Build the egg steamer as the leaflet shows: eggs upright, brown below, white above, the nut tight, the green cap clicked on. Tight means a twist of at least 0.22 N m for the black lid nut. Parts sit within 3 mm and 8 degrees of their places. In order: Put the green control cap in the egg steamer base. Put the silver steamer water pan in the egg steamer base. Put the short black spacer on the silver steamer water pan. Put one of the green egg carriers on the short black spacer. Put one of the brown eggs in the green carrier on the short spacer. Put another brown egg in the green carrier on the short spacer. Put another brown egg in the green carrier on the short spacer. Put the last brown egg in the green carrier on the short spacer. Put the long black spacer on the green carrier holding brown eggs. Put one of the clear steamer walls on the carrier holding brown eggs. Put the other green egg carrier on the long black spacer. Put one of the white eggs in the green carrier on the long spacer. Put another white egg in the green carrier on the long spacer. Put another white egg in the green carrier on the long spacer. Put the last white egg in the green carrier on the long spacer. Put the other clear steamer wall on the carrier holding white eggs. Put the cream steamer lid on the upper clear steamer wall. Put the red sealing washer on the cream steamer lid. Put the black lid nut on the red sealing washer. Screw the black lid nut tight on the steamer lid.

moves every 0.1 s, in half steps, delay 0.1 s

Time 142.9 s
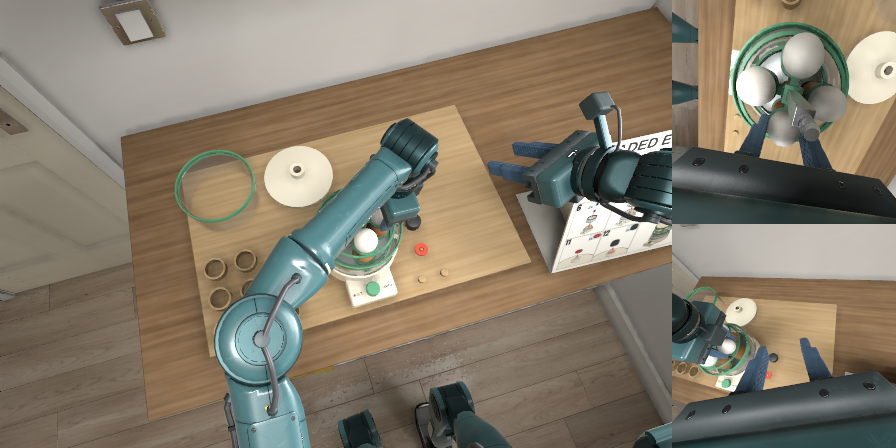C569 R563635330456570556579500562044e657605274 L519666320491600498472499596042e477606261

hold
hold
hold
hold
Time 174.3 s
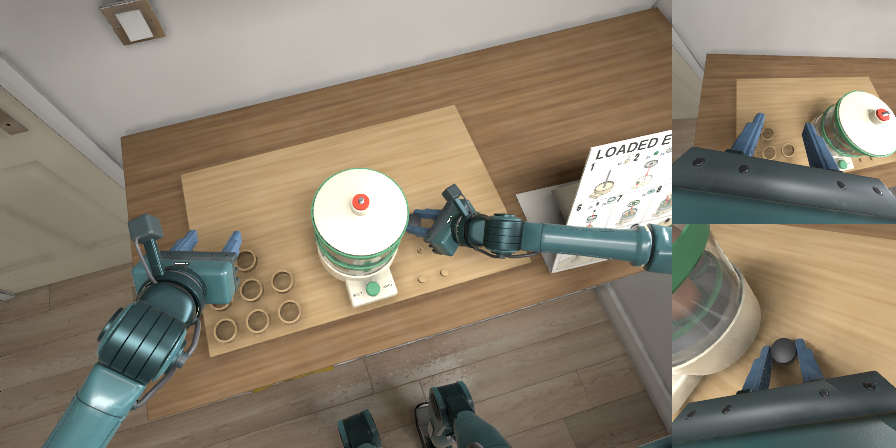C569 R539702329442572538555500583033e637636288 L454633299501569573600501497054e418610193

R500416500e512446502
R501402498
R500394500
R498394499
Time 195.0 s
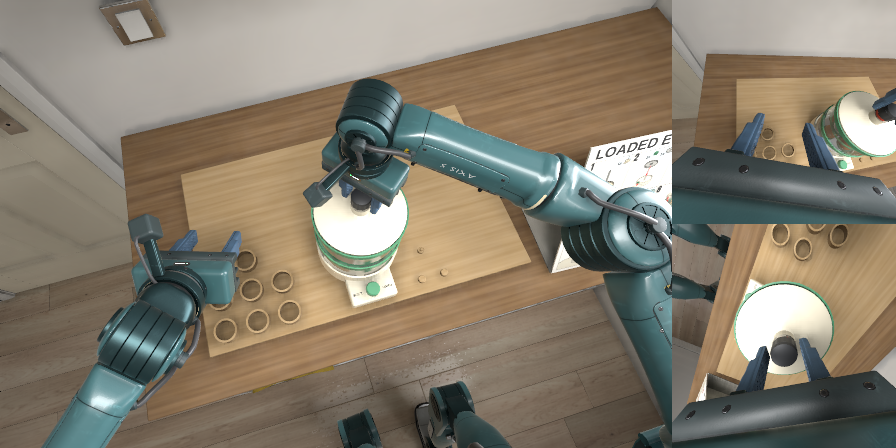C569 R508644317501600500411501546043e576603288 L454633299501569573600501497054e418610193

R498500499500388500500
R500500500500388500500
R500500500500386500500
R500500500500386500500
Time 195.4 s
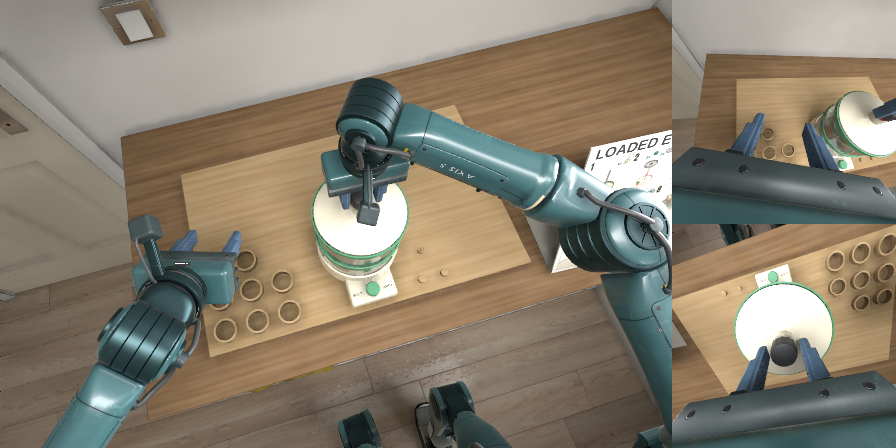C569 R508644317501600500406501467043e575604288 L454633299501569573600501497054e418610193

R502500501500412500500
R500502500500456500500
hold
hold
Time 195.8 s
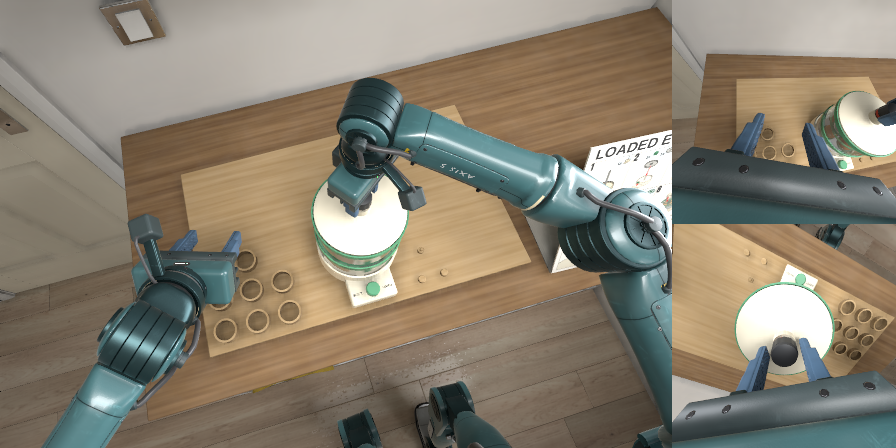C569 R508644317501600500442500419043e575604289 L454633299501569573600501497054e418610193

R500500500500500500500
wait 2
R500500500500500500460
R500500500500500500460
R500500500500500500460
R500500500500500500467
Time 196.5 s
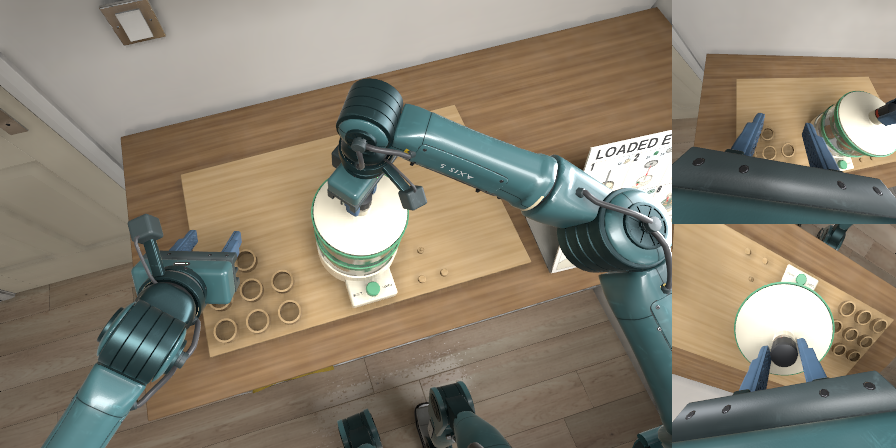C569 R508644317501600500442500418033e575604289 L454633299501569573600501497054e418610193

hold
hold
R500500500500526500500
R500500500500568500500
R500500500500600500500
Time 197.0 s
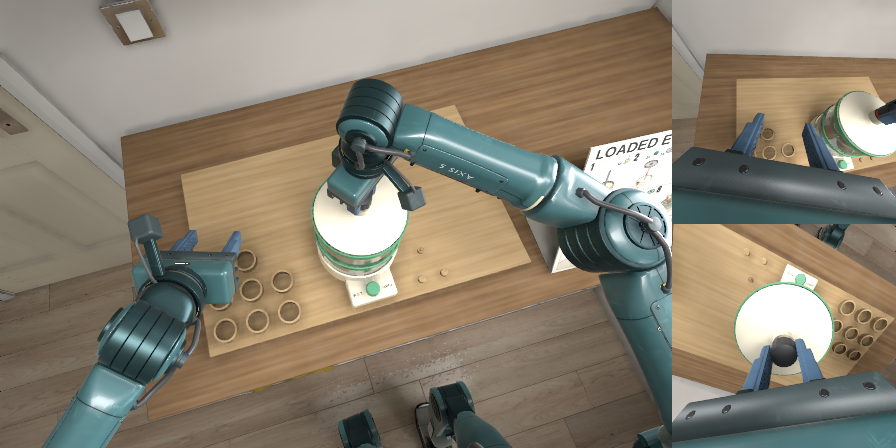C569 R508644317501600500437500422033e575604289 L454633299501569573600501497054e418610193

R500500500500612500500
R500500500500614500500
R500500500500612500500
R500500500500612500500e501488498
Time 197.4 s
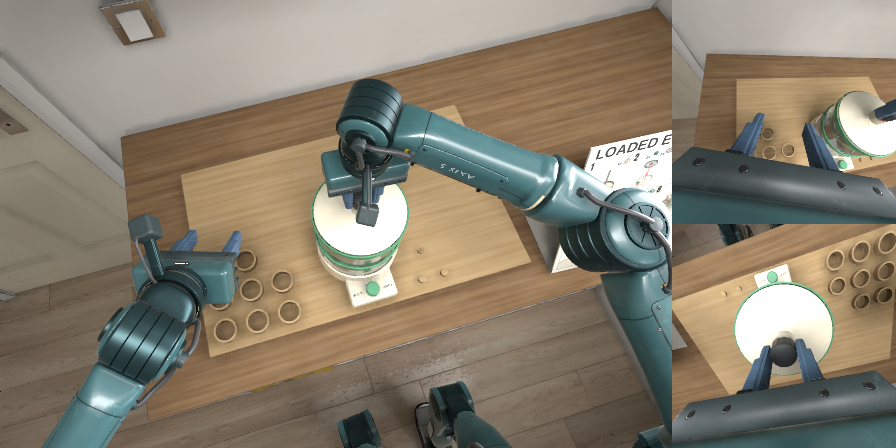C569 R508644317501600500401501488033e575604289 L454633299501569573600501497054e418610193

R500500500500614500500
R500500500500614500500
R500500500500612500500
R500500500500612500500
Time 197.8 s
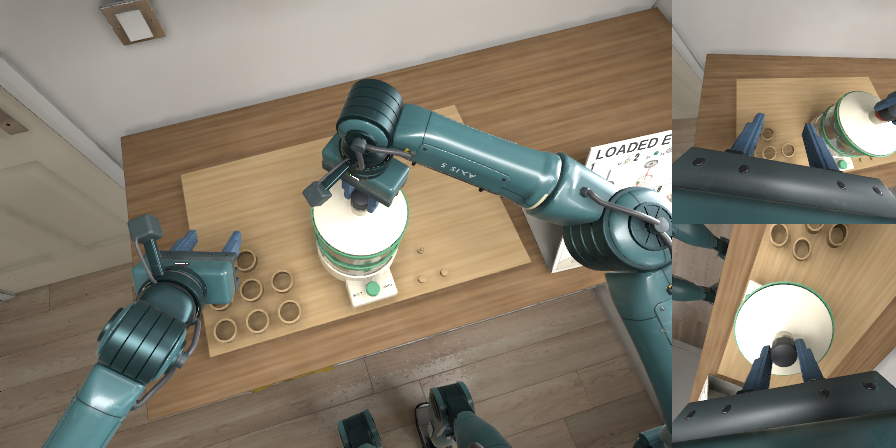C569 R508645317501600500423501564033e576602288 L454633299501569573600501497054e418609193

R500500500500614500500
R500500500500614500500
R500500500500612500500
R500500500500612500500
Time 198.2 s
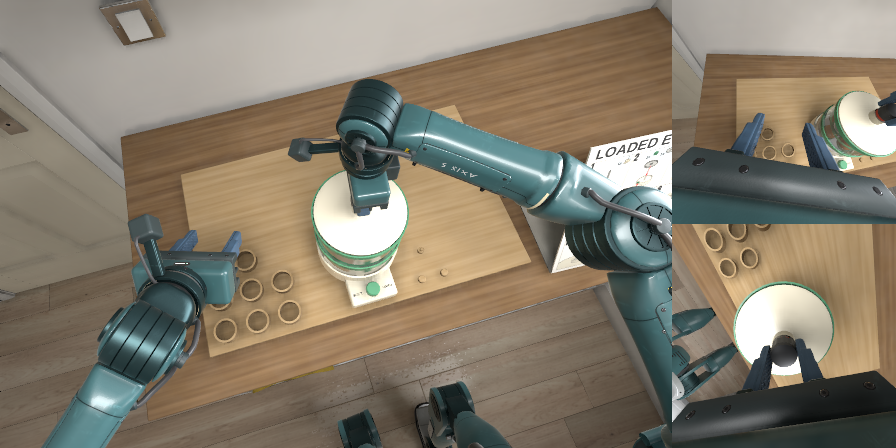C569 R508645317501600500495500600033e576601288 L454633299501569573600501497054e418610193

R500500500498614499500
R500500500498614499500
R500500500498612499500
R500500500498612499500
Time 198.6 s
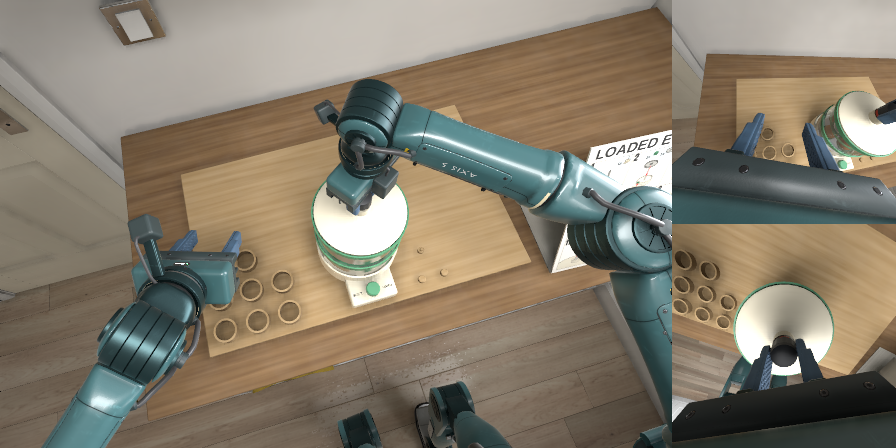C569 R508645317501600500569500572033e576600288 L454633299501569573600501497054e418610193

R500500500498614499500
R500500500498614499500
R500500500500614500500
R500500500500612500500
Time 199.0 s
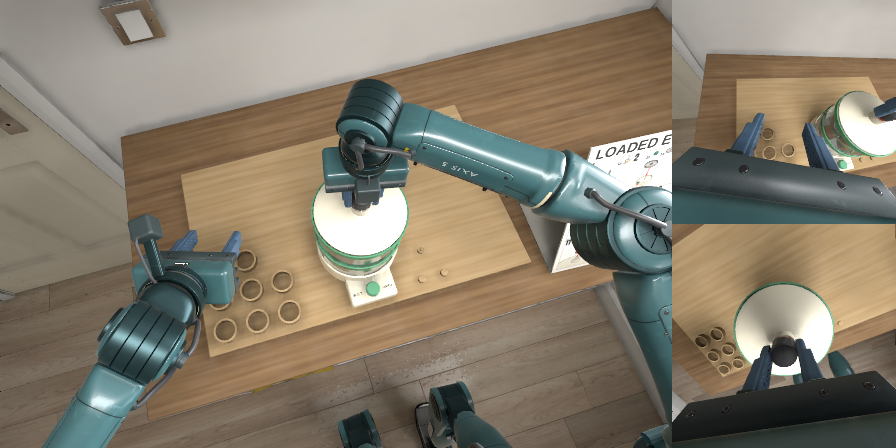C569 R508645317501600500600499498033e576599287 L454633299501569573600501497054e418609193

R500500500500612500500
R500500500500614500500
R500500500500614500500e496484494
R500500500500612500500
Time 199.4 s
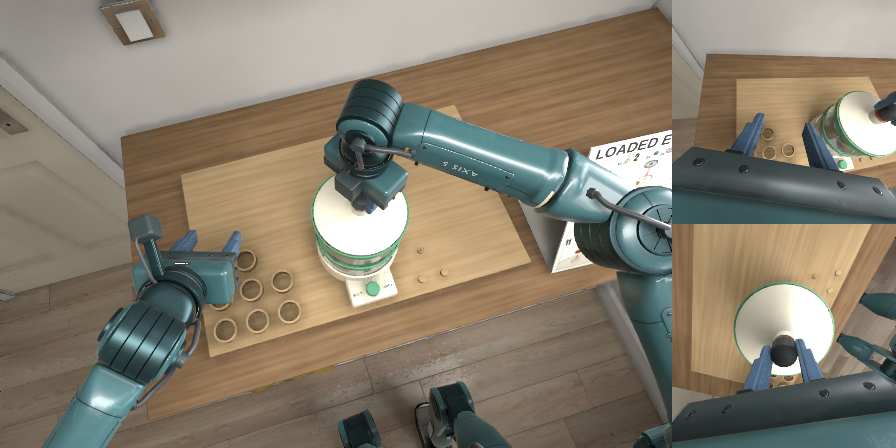C569 R508645317501600500567499426033e576597287 L454633299501569573600501497054e418609193

R500500500500612500500
R500498500500590500500
R500498500500546500500
hold
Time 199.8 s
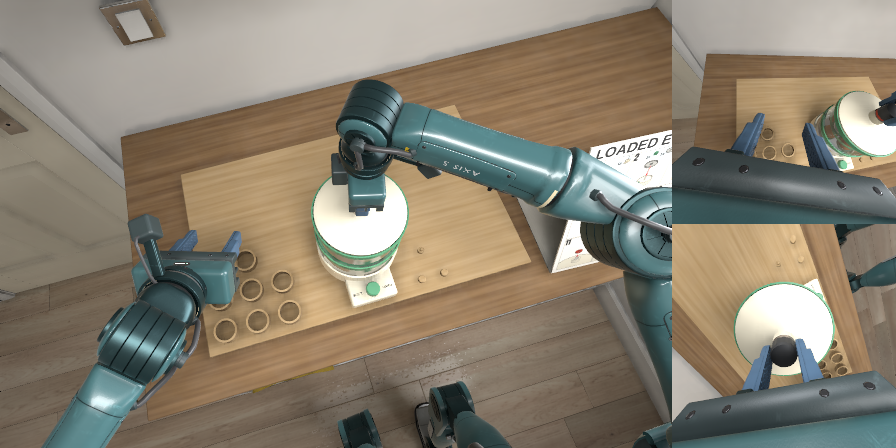C569 R508645317501600500497500400033e576594286 L454633299501569573600501497054e418610193

hold
hold
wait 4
R498496499500500500514
R498496499500500500510
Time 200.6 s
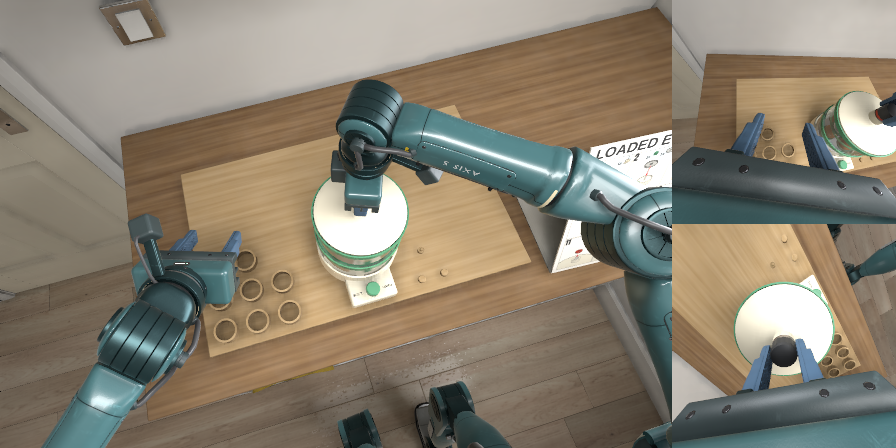C569 R508645317501600500492500400033e576594286 L454633299501569573600501497054e418610193

hold
hold
R502502501498476499500
R502502501498432499500
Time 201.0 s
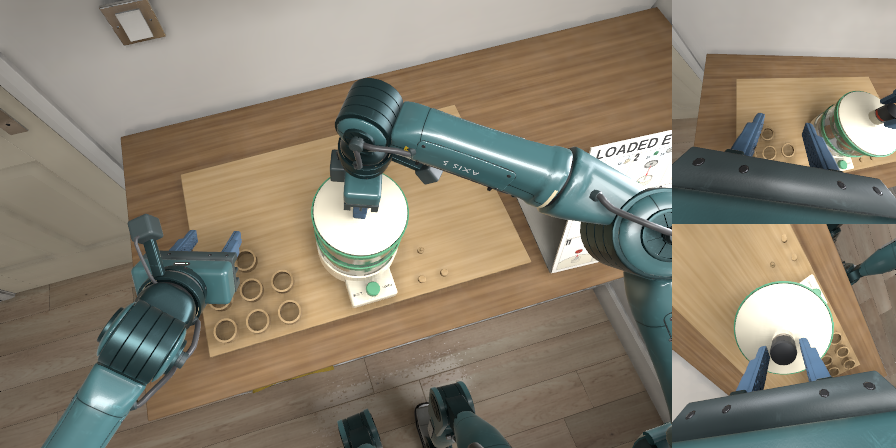C569 R508644317501600500493500400043e575594285 L454633299501569573600501497054e418610193

R500502500500400500500
R500500500500388500500
R500500500500386500500
R500500500500386500500
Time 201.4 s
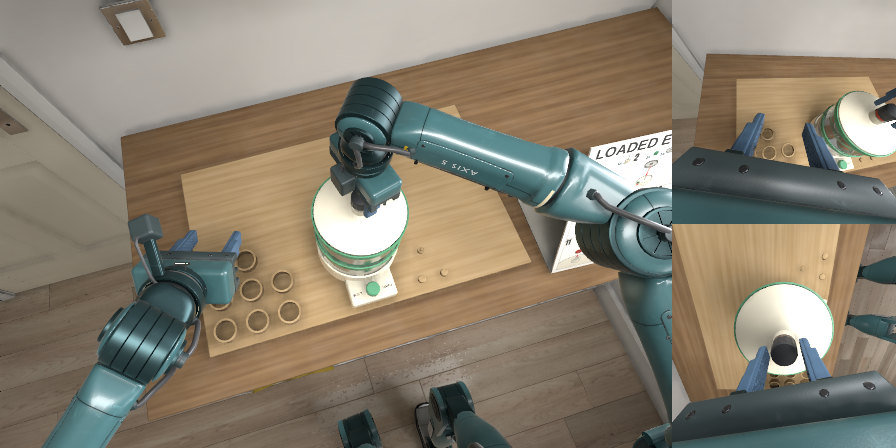C569 R508644317501600499560499420043e575596286 L454633299501569573600501497054e418610193

R500500500500386500500
R500500500499388502500
R500500500499388502500
R500500500500388500500
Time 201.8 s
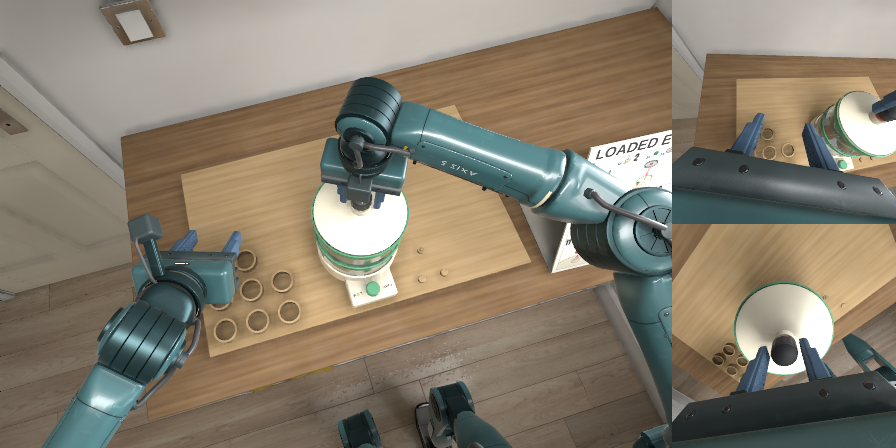C569 R508644317501600499599499489043e575598287 L454633299501569573600501497054e418610193

R500500500500386500500
R500500500500386500500
R502500501500388500500
R500500500499388502500
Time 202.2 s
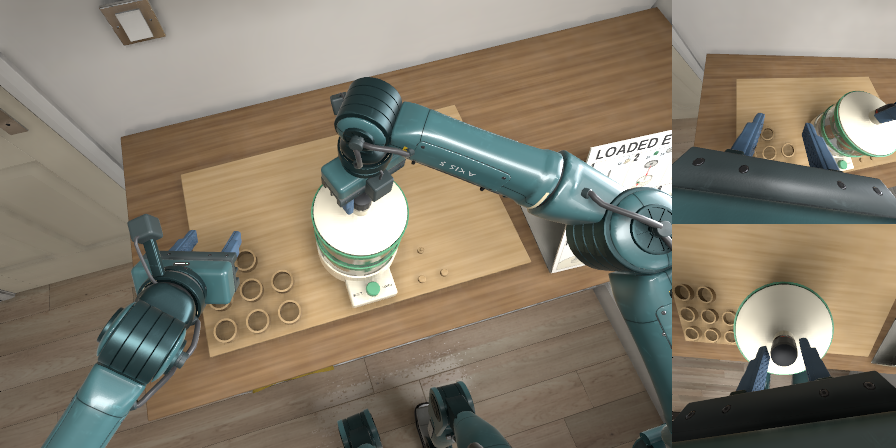C569 R508644317501600499575499566043e575599287 L454633299501569573600501497054e418610193

R500500500499388502500
R500500500500386500500
R500500500500386500500
R500500500500386500500
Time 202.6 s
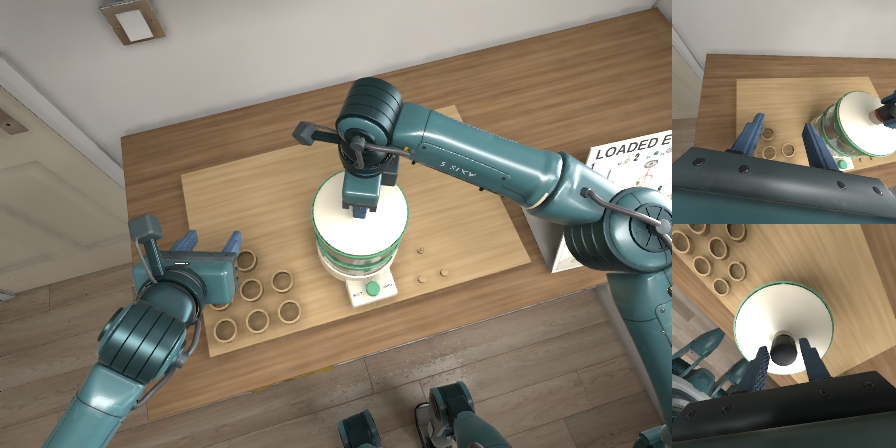C569 R508644317501600499503500600043e575601288 L454633299501569573600501497054e418610193

R500500500499388502500
R500500500499388502500
R500500500500388500500
R500502500500386500500
